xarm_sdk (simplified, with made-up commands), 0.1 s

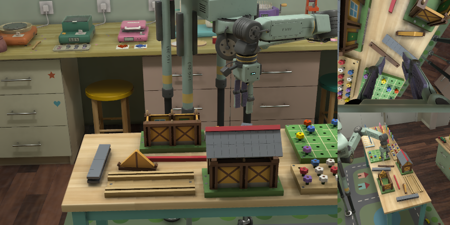R 580 -143 164, -1 0 -100, -100 1 1, 44. Base. Camera 1911 -908 831, -85 32 -41, 37 93 -3
arm.set_servo_cartesian([580.1, -143.5, 164.2, 179.6, 0.2, -90.5])
arm.set_gripper_position(308)
base.move(0.0, 0.0, 0.0)

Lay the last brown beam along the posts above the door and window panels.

arm.set_servo_cartesian([588.1, -135.3, 147.2, 179.6, 0.1, -81.0])
base.move(-0.1, -0.1, 0.0)
